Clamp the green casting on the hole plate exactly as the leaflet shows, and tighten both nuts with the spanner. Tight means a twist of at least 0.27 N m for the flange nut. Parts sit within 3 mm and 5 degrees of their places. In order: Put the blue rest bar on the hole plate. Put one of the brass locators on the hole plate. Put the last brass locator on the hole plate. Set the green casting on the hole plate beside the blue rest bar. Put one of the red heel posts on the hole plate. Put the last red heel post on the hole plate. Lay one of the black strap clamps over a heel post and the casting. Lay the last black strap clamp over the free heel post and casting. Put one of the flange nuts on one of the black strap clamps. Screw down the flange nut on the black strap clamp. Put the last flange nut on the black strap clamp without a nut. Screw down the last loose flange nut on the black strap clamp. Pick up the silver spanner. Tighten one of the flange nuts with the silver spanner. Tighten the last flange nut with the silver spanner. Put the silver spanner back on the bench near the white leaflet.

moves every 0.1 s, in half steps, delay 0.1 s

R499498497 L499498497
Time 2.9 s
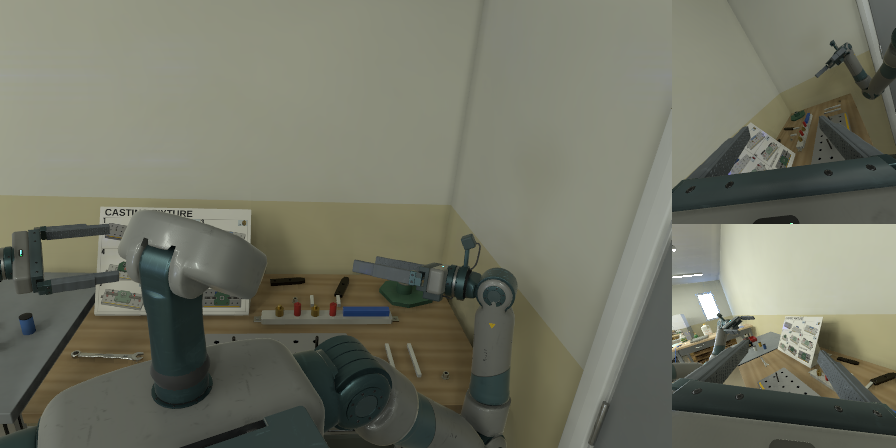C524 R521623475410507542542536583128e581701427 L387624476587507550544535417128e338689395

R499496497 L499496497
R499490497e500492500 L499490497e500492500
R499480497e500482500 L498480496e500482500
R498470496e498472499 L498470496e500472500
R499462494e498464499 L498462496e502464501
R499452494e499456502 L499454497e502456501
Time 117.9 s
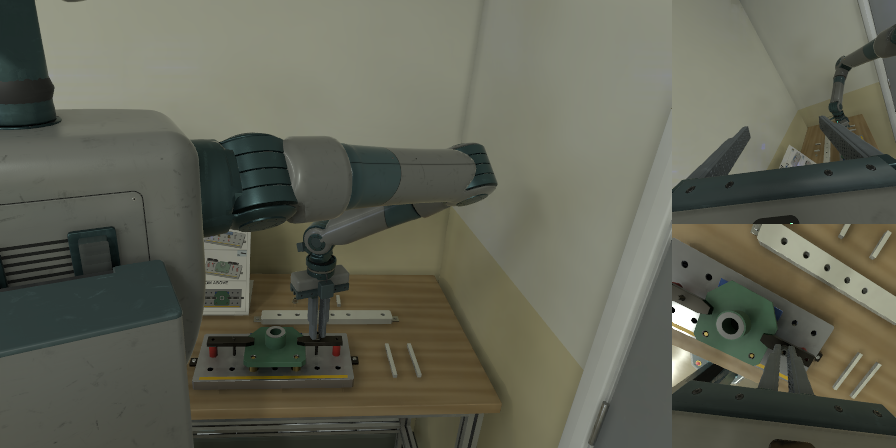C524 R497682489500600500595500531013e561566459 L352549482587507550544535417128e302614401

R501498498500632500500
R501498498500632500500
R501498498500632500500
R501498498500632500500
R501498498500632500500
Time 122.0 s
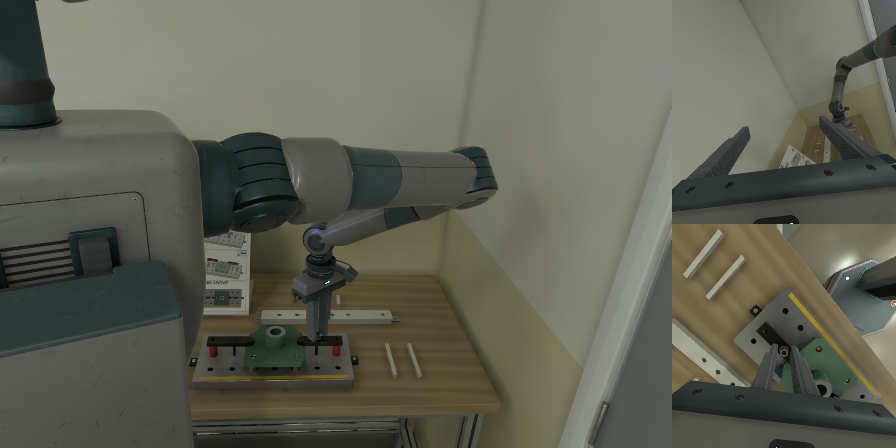C524 R497682489500600500435500424024e561568458 L352549482587507550544535417128e302614401

R499498497500368500500
R499498497500368500500
R499496497500368500500
R499496497500368500500
R499498497503368499500e496496507
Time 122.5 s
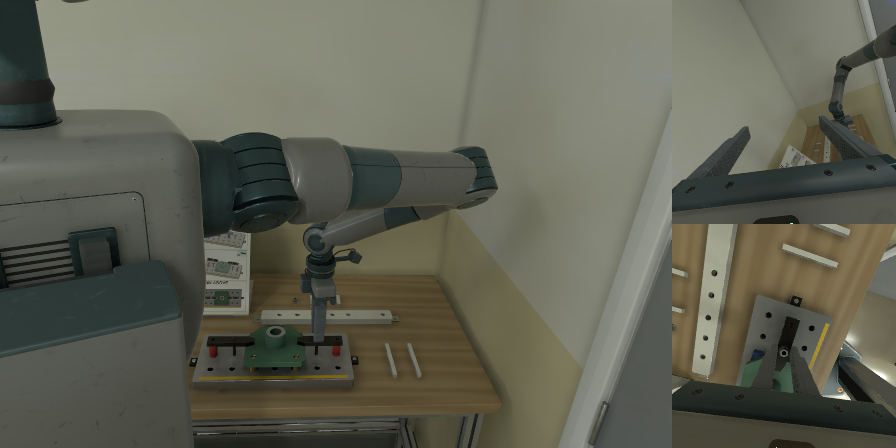C524 R497682489500600500542500409024e561568458 L352549482587507550544535417128e302614401

R499498497502368501500
R498498499500368500500
R499498497500368500500
R499498497500368500500
R499498497500368500500
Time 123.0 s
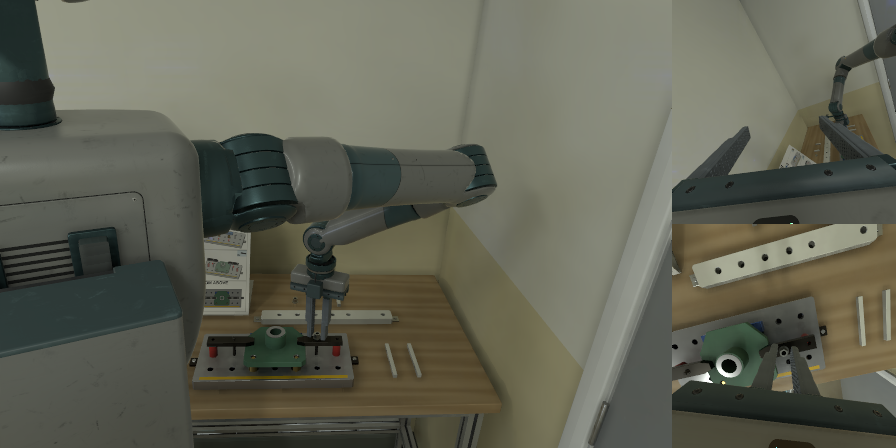C524 R497682489500600500598500480024e560567459 L352549482587507550544535417128e302614401

R499498497500368500500
R498498496502370501497
R499496497502400501500
R499496497500446500497
hold
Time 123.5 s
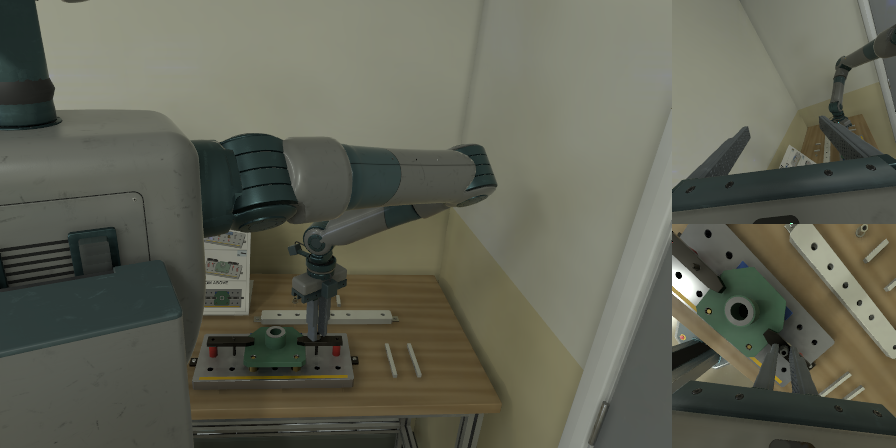C524 R497682489500600500571500571021e561567459 L352549482587507550544535417128e302614401

R499498497500496500497
hold
R499498497500500500497
hold
R499498497500502500497
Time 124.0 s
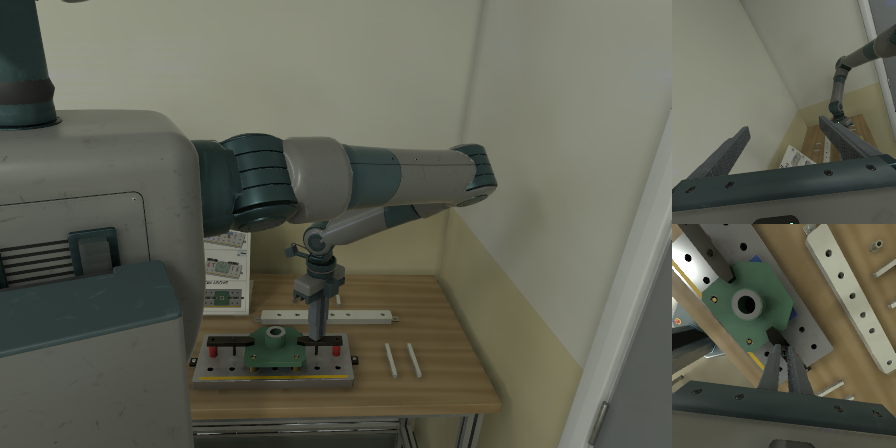C524 R497682489500600500564500577013e561567459 L352549482587507550544535417128e302614401

hold
hold
hold
R499498497501546498500
R499498497501592498500
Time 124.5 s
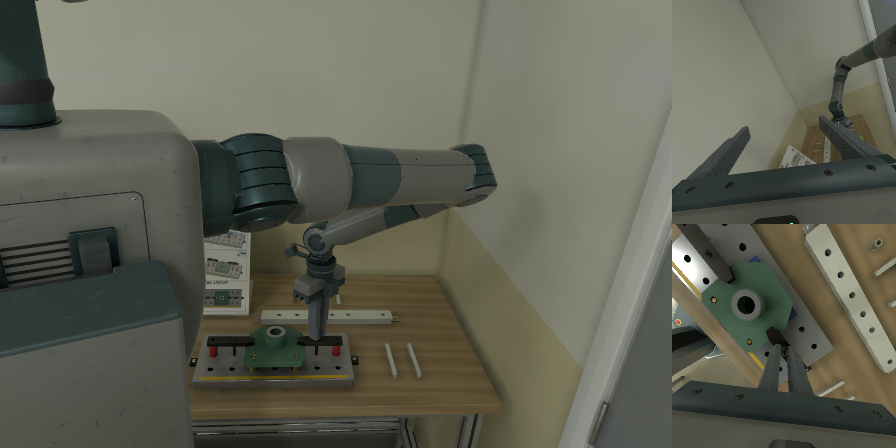C524 R497682489500600500566500575013e561567459 L352549482587507550544535417128e302614401

R499498497500624500500
R499498497502630501500
R499498497500632500500
R499498497500632500500e497500505
R499498497500632500500
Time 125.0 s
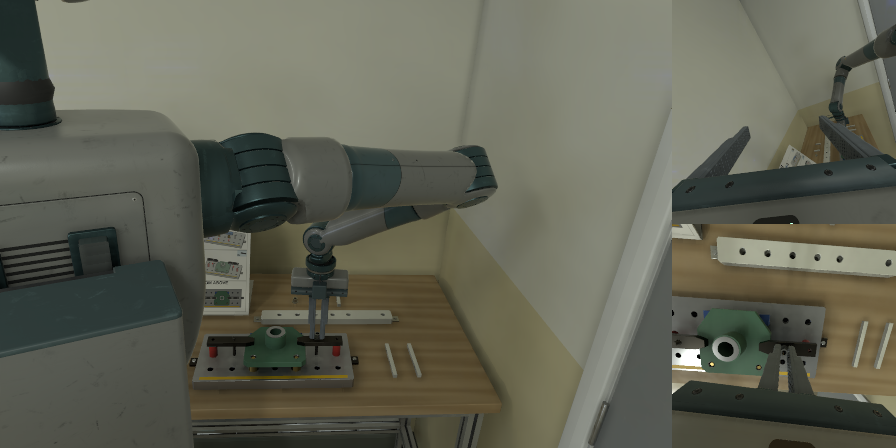C524 R497682489500600500598500480013e561567459 L352549482587507550544535417128e302614401

R499498497500632500500
R501498498500632500500
R501498498500632500500
R501498498500632500500
R501498498500632500500
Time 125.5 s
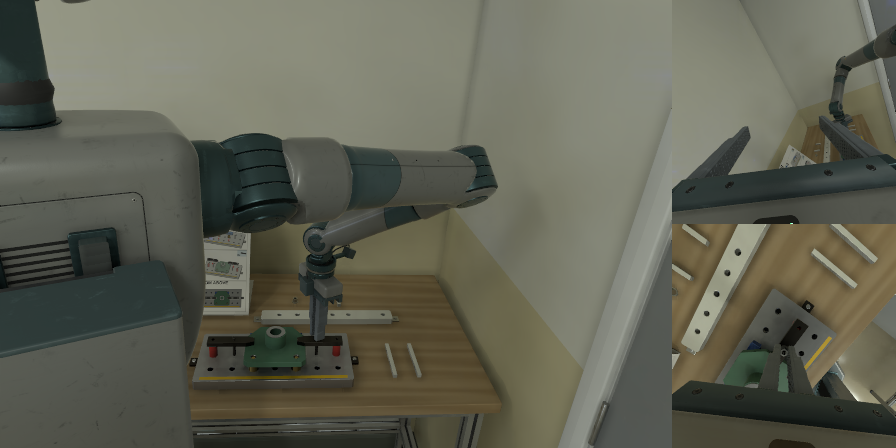C524 R497682489500600500532500405013e561567458 L352549482587507550544535417128e302614401

R501498498500632500500
R499498497500632500500
R499498497500632500500
R499498497500632500500
R499498497500632500500
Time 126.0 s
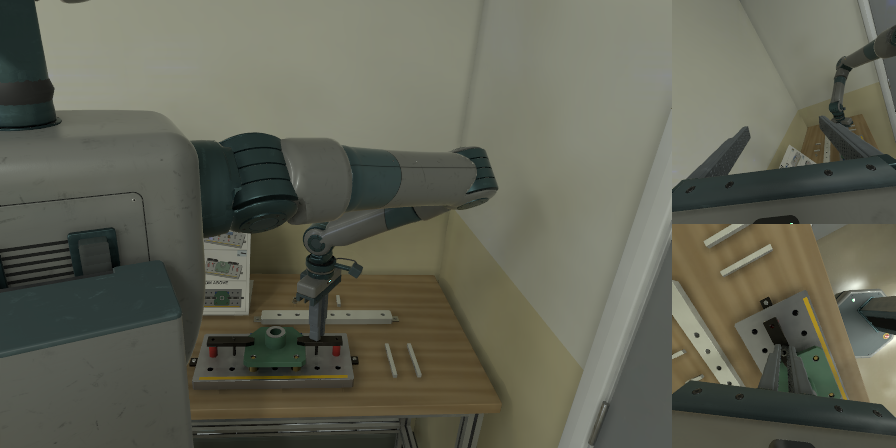C524 R497683489500600501443500418013e561568458 L352549482587507550544535417128e302614401

R499498497500632500500e497500505
R499498497500632500500
R499498497499632502500
R499498497499634502500
R499498497500634500500
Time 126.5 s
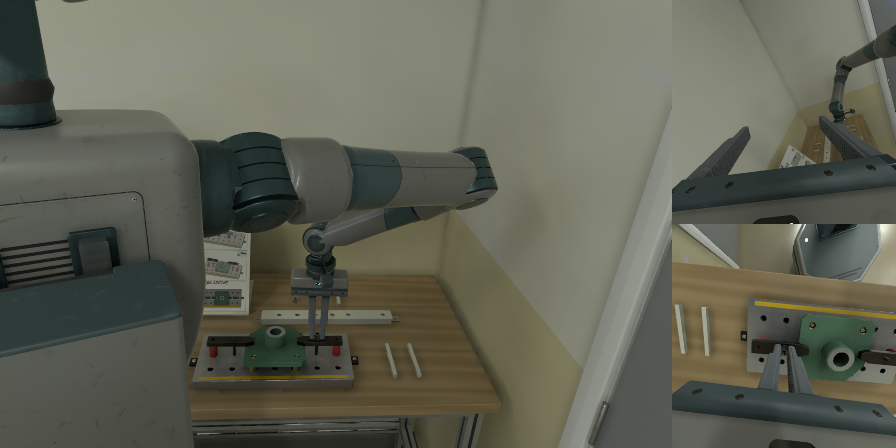C524 R497683489500600501400500507013e561568458 L352549482587507550544535417128e302614401

R499498497500632500500
R499498497500620500500
R499498497500606500500
R499498497500582500500
R499498497500560500500
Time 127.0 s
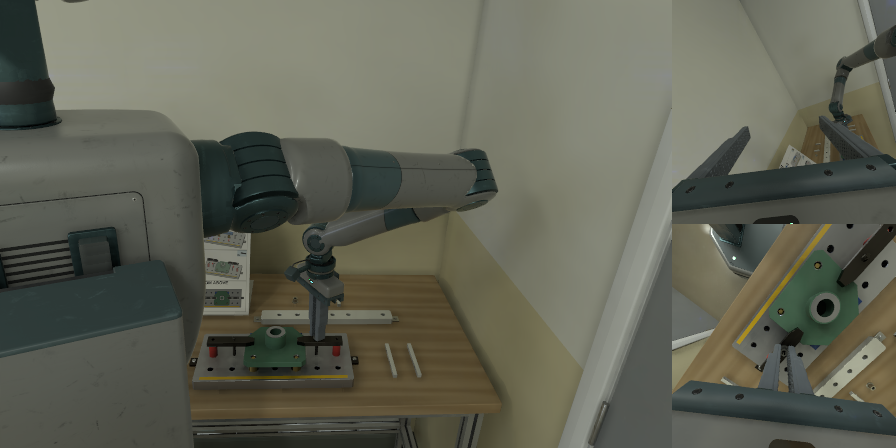C524 R497683489500600500447500585013e561569458 L352549482587507550544535417128e302614401

R499498497500534500500
R499498497500516500510
hold
hold
hold
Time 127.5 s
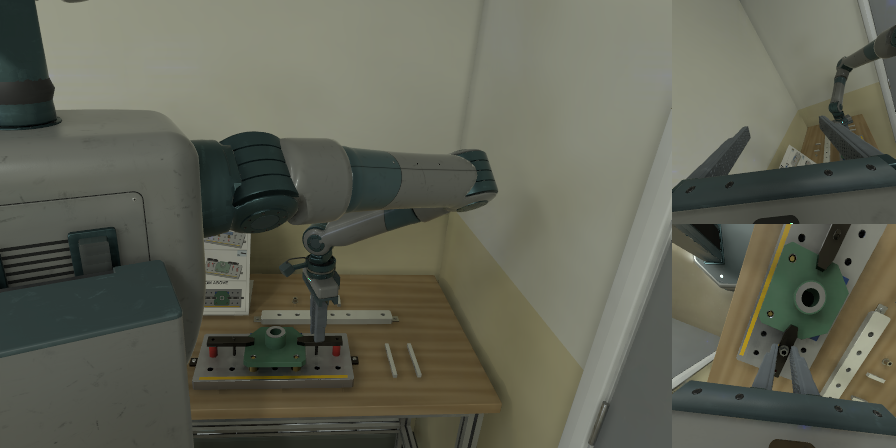C524 R497683489500600500467500594023e561569458 L352549482587507550544535417128e302614401

R499498497500494500500
R499498497500458500500
R499498497500414500500
R499498497500382500500
R499498497500370500500
R499498497500368500500e494496508
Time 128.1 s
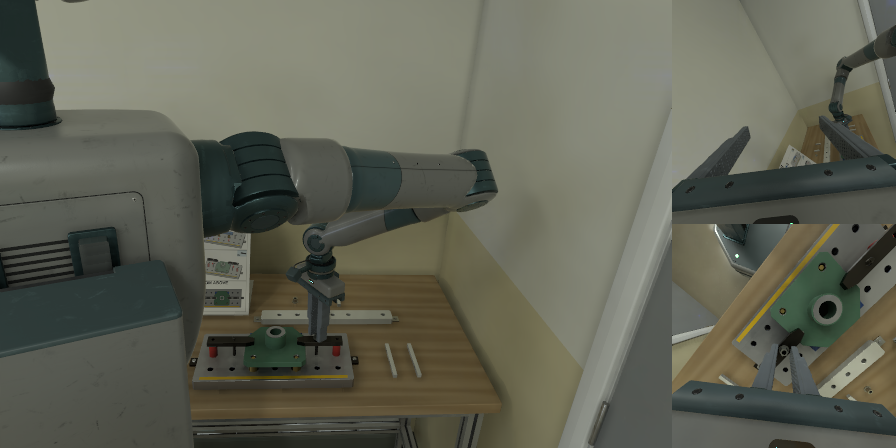C524 R497683489500600500430500572023e561569458 L352549482587507550544535417128e302614401

R499498497500368500500
R498496499502368501500
R499496497500368500500
R499496497500368500500
R499498497501368498500
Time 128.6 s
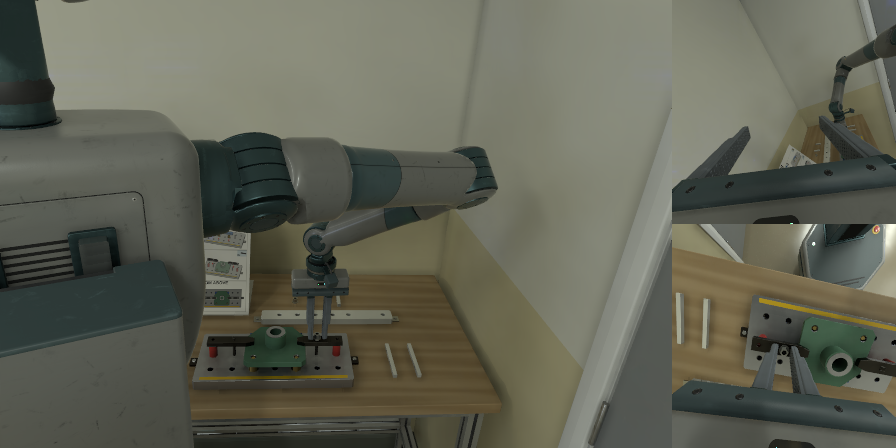C524 R497683489500600500403500476023e561568458 L352549482587507550544535417128e302614401

R499498497501368498500
R499498497500368500500
R499498497500368500500
R499498497500368500500
R499498497500368500500
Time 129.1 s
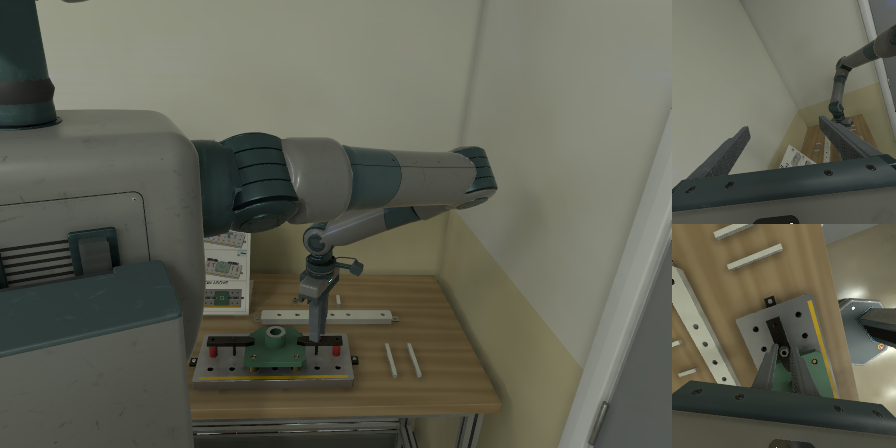C524 R497683489500600500471500404023e561568458 L352549482587507550544535417128e302614401

R499498497500368500500
R499498497502368501500
R499498497502368501500
R499496497503368499500e497496505
R499496497501368498500
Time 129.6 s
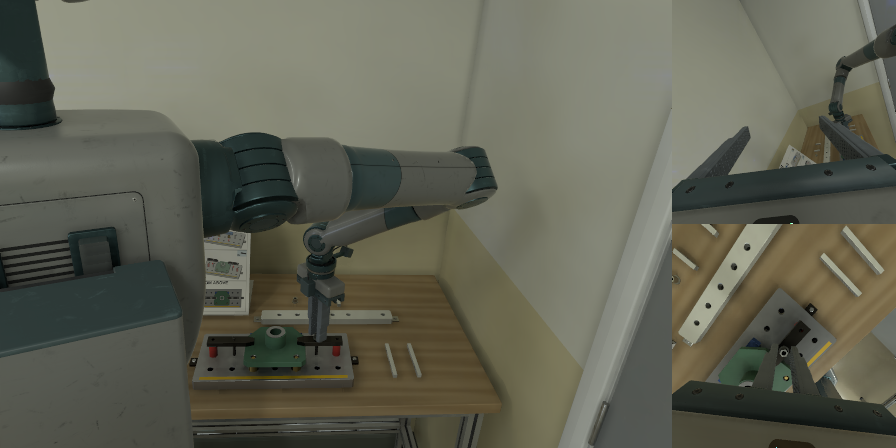C524 R497683489500600500568500427023e561568458 L352549482587507550544535417128e302614401

R498496499500368500500
R499498497500368500500
R499498497500368500500
R499498497500368500500
R499498497500368500497
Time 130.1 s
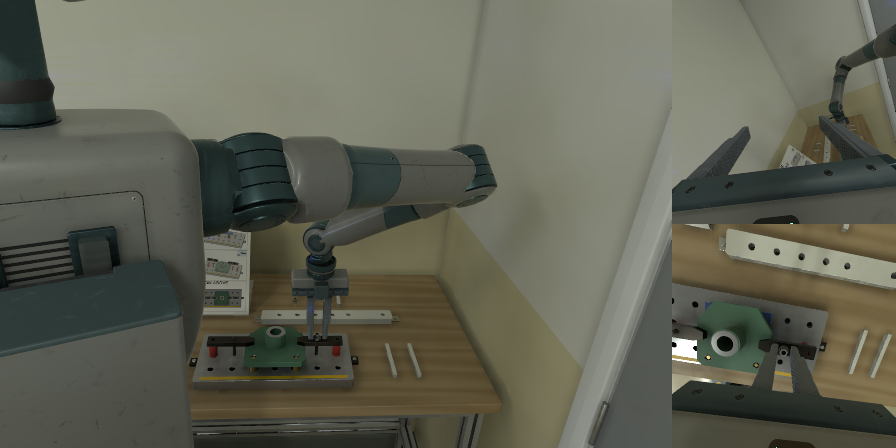C524 R497683489500600500595500531023e561567459 L352549482587507550544535417128e302614401

R498498499500400500500
R498498499500446500497
hold
R499498497500498500497
R498496496502500501500
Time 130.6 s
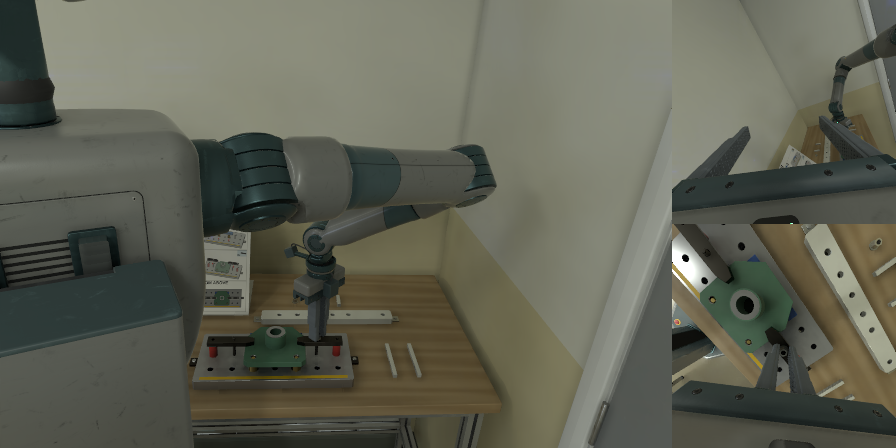C524 R497683489500600500565500576017e560567459 L352549482587507550544535417128e302614401

R499496497502500501497
hold
R499498497500500500497
hold
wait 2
R499498497500546500500
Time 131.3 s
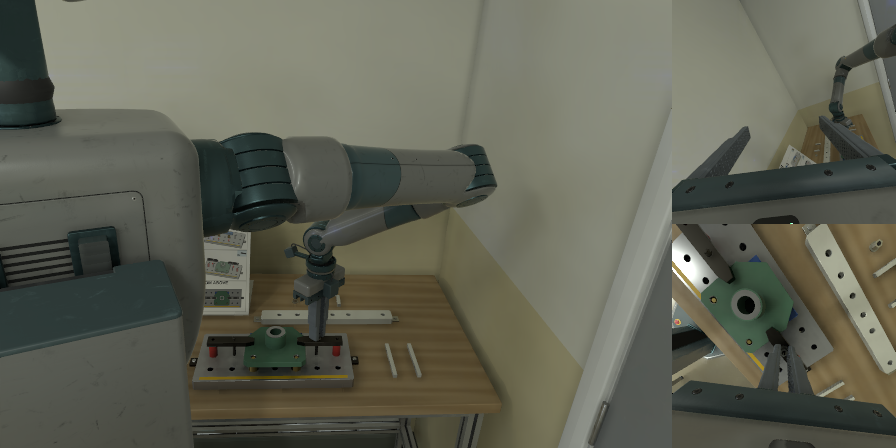C524 R497683489500600500565500576013e561567459 L352549482587507550544535417128e302614401

R499498497500592500500
R499498497500624500500
R499498497500632500500
R499498497500632500500e497500505
R499498497500632500500
